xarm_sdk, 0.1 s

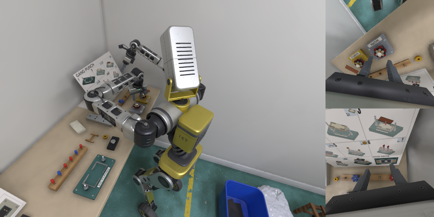R 647 -181 204, 35 24 -91, 56 -83 0, 56. L 384 -72 125, 12 -15 -98, 40 91 -9, 40. Base. Camera -209 536 787, 40 -64 -65, -78 -61 13
right.set_servo_cartesian([647.3, -180.5, 204.1, -180.0, -25.1, 33.7])
right.set_gripper_position(433)
left.set_servo_cartesian([383.9, -71.7, 125.2, -174.7, 10.0, 157.4])
left.set_gripper_position(307)
base.move(0.0, 0.0, 0.0)

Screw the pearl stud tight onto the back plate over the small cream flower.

right.set_servo_cartesian([647.1, -180.0, 204.4, -180.0, -25.1, 33.7])
left.set_servo_cartesian([374.9, -63.9, 144.9, -170.5, 13.9, 166.7])
base.move(-0.2, 0.1, 0.0)
